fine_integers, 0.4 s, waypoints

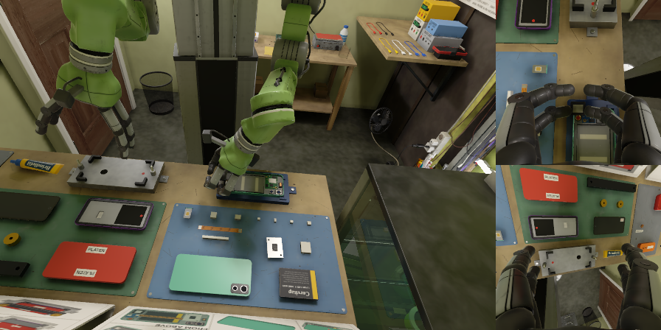R 354 -276 202, 6 -33 -94, -19 -93 31, 126, tips 18 -74 147, 18 74 147, -18 74 147, -18 -74 147. L 353 -36 43, -9 -47 -88, -98 21 -1, 11, tips 18 14 129, 18 -13 128, -18 -17 130, -18 17 130. Base. Camera 797 -47 550, -69 15 -71, 14 99 7
35443,-27606,20198,27987,-2502,1226,12610,1842,-7394,14663,1842,7377,14668,-1842,7376,14669,-1842,-7378,14668,35306,-3569,4282,17178,-21195,4426,1060,1842,1387,12890,1842,-1274,12804,-1842,-1723,13021,-1842,1696,13035,0,0,0

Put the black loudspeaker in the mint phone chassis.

35465,-27577,20211,27980,-2501,1248,12610,1842,-7381,14669,1842,7362,14675,-1842,7362,14675,-1842,-7362,14675,31124,-903,3268,17170,-21195,4416,1091,1842,1436,12853,1842,-1273,12749,-1842,-1235,12775,-1842,1229,12790,10,-8,-1
